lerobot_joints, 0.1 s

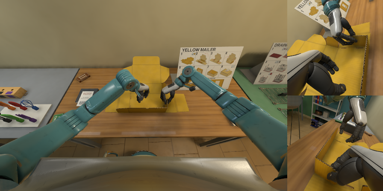R joints 54 27 -54 64 92 -83 -54, 455 -148 55, -37 1 -93, 10 99 -3, 0, tips 17 37 124, 23 49 125, 4 50 125. L joints 43 13 -50 100 31 -84 18, 455 7 97, -13 6 -99, -77 62 14, 39, tips 15 -20 124, 21 -73 125, 4 -74 125. Torso joints 348. Base. Head 0 55. Camera 127 0 593, 58 0 -82, 0 -100 0
{"right_j1.pos": 53.6, "right_j2.pos": 27.5, "right_j3.pos": -53.6, "right_j4.pos": 64.5, "right_j5.pos": 92.3, "right_j6.pos": -82.8, "right_j7.pos": -54.5, "right_grip.pos": 0, "right_thumb_x.pos": 16.8, "right_thumb_y.pos": 37.0, "right_thumb_z.pos": 124.4, "right_index_x.pos": 23.2, "right_index_y.pos": 49.2, "right_index_z.pos": 125.4, "right_middle_x.pos": 4.1, "right_middle_y.pos": 49.6, "right_middle_z.pos": 125.0, "left_j1.pos": 42.8, "left_j2.pos": 12.8, "left_j3.pos": -50.4, "left_j4.pos": 99.6, "left_j5.pos": 31.4, "left_j6.pos": -84.2, "left_j7.pos": 18.0, "left_grip.pos": 40, "left_thumb_x.pos": 15.2, "left_thumb_y.pos": -19.9, "left_thumb_z.pos": 124.2, "left_index_x.pos": 21.0, "left_index_y.pos": -73.0, "left_index_z.pos": 125.3, "left_middle_x.pos": 4.1, "left_middle_y.pos": -74.3, "left_middle_z.pos": 125.1, "t1.pos": 347.6, "forward.pos": 0.0, "left.pos": 0.0, "turn_left.pos": 0.0, "pan.pos": -0.1, "tilt.pos": 54.8}

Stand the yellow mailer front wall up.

{"right_j1.pos": 53.0, "right_j2.pos": 27.6, "right_j3.pos": -53.8, "right_j4.pos": 64.4, "right_j5.pos": 91.9, "right_j6.pos": -82.4, "right_j7.pos": -54.9, "right_grip.pos": 0, "right_thumb_x.pos": 17.0, "right_thumb_y.pos": 58.8, "right_thumb_z.pos": 115.5, "right_index_x.pos": 19.8, "right_index_y.pos": 35.6, "right_index_z.pos": 119.3, "right_middle_x.pos": 4.9, "right_middle_y.pos": 43.6, "right_middle_z.pos": 122.0, "left_j1.pos": 41.8, "left_j2.pos": 11.2, "left_j3.pos": -50.1, "left_j4.pos": 101.9, "left_j5.pos": 26.4, "left_j6.pos": -90.0, "left_j7.pos": 27.3, "left_grip.pos": 41, "left_thumb_x.pos": 15.1, "left_thumb_y.pos": -19.5, "left_thumb_z.pos": 124.7, "left_index_x.pos": 21.0, "left_index_y.pos": -74.8, "left_index_z.pos": 125.3, "left_middle_x.pos": 4.1, "left_middle_y.pos": -73.8, "left_middle_z.pos": 125.2, "t1.pos": 347.3, "forward.pos": -0.1, "left.pos": 0.0, "turn_left.pos": 0.0, "pan.pos": -0.1, "tilt.pos": 54.8}
